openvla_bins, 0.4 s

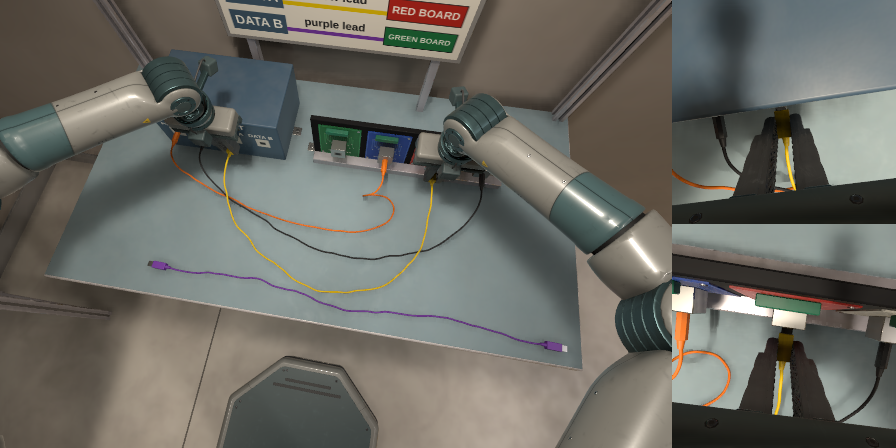R 217 -107 764, 4 15 99, 99 15 -7, 15. L -247 -178 796, 4 15 99, 98 16 -7, 15. Base. Camera 769, -2 -33 -94

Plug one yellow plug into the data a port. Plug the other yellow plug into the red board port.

129 121 130 127 128 128 0 129 121 130 128 128 128 1 128 128 128
